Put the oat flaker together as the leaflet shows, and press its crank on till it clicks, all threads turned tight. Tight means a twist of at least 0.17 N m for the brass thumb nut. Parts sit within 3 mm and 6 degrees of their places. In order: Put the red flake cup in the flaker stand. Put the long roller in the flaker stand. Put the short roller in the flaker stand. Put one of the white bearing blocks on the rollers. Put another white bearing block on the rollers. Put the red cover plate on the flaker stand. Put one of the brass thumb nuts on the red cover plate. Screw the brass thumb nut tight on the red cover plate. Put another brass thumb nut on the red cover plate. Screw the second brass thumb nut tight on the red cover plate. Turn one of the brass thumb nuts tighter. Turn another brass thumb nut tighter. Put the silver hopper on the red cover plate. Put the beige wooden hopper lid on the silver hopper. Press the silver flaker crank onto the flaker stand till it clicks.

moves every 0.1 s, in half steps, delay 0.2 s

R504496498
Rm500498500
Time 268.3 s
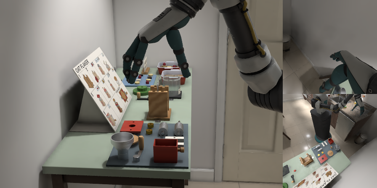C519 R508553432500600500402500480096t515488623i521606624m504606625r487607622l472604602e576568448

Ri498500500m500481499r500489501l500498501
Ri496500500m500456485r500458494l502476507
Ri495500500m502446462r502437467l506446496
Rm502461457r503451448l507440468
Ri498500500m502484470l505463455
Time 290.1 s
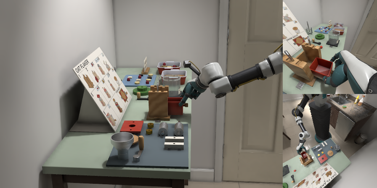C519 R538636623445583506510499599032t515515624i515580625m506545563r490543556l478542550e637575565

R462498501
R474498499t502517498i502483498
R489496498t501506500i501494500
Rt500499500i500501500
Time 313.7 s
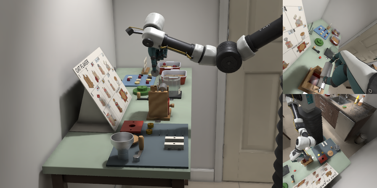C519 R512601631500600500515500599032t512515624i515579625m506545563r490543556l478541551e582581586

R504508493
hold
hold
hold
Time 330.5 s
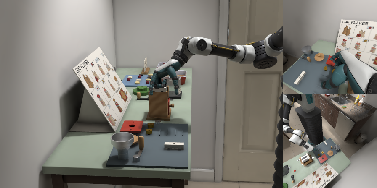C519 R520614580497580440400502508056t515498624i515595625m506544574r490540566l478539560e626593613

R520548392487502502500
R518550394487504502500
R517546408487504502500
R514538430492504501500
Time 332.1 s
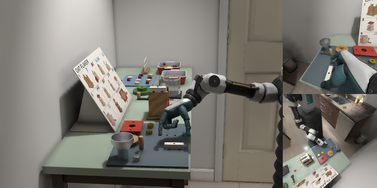C519 R525640543492570429401501512056t515498624i515595625m506544574r490540566l478539560e634613574

R500520500
hold
hold
Rt500504500i500495500
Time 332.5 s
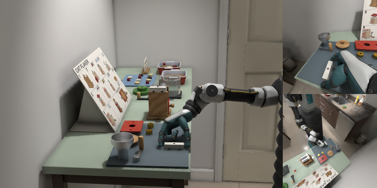C519 R525648543492570429401500512056t515498624i515595625m506544574r490540566l478539560e634613573

hold
Rt500504500i500495500
Rt500504500i500495500
Rt500504500i500495500
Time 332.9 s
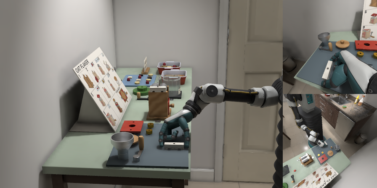C519 R525647543492570429401500512049t515502625i515590625m506544574r490540566l478539560e634613573

Rt500504500i500495500
Rt500504500i500495500
hold
Rt501512500i501488500m500500497r500500498l501500498
Rt501521499i501480498r500500497
Rt501522499i501479498m500500497r500500497l501500497
Rt501523498i501478497m500500497r500500497
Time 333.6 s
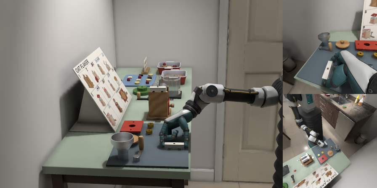C519 R525647543492570429401500512043t515506625i515584626m506544572r490540565l479539559e634613573

Ri502478497m500500497r500500497l500500498
Rm500500497r500500497l500500498
Rm500500497r500500497l500500498
hold
Rm500500497r500501497l500501498
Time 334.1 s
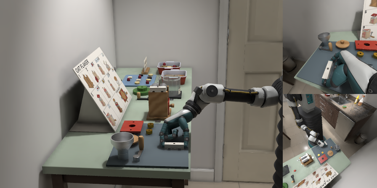C519 R525647543492570429401500512042t515507625i515584625m507544568r490540561l479540555e634613573

hold
hold
Rm500501498r499501499l500501498
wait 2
R500474500r500502499
R500448503
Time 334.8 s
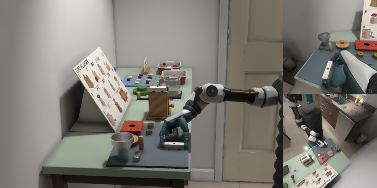C519 R525647543492570429401501512042t515507625i515584625m507545563r490541557l478541551e634613573

R501418514500500503500
R502404528
R499400550
R496406568
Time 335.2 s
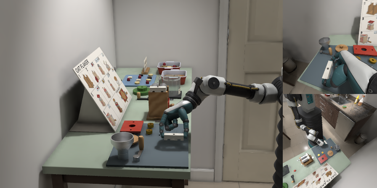C519 R525637545491570429401500512042t515507625i515584625m507545563r490543556l478541551e634613576

R493416584
R492426594
R491434598
R491436601
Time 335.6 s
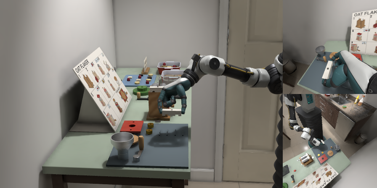C519 R524619559491570430401500512042t515507625i515584625m507545563r490543556l478541551e631606596

R490442606
R490448608
R490458611501502498500
R489464613
